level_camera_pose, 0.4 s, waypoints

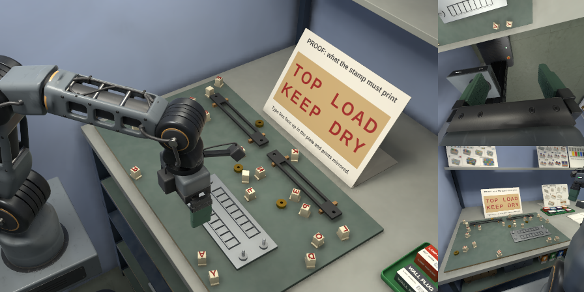R -64 731 626, 0 100 0, 52 0 -86, 94. Base. Camera 1070, 0 69 73, 100 0 0
R484683406500600500552500414094 B500500500

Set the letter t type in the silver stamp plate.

B512500502
